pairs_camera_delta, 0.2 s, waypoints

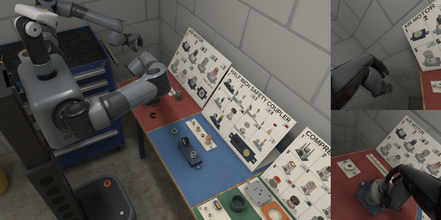R -84 -127 1455, -6 70 71, 73 -46 51, 11, tips 17 27 108, 26 64 109, 6 45 64, -14 43 57. L -164 -375 1560, 19 42 88, -46 83 -30, 26, tips 17 -26 123, 25 -68 124, 6 -68 124, -13 -41 67. Base. Camera 1861, 0 -70 -71

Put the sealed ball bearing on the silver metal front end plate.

R: position x=+0 y=+3 z=+3 grip=-3 thumb thumb_x=+0 thumb_y=+1 thumb_z=-1 index index_x=+0 index_y=-2 index_z=-1 middle middle_x=+0 middle_y=+0 middle_z=+0 ring ring_x=+0 ring_y=+0 ring_z=+0 | L: position x=+0 y=+0 z=+0 rotation rx=+0.2 ry=+0.1 rz=-0.1 grip=+1 thumb thumb_x=+0 thumb_y=+0 thumb_z=+0 index index_x=+0 index_y=+0 index_z=+0 middle middle_x=+0 middle_y=+0 middle_z=+0 ring ring_x=+0 ring_y=+0 ring_z=-1 | base forward=+0 left=+0 turn_left=+0.0
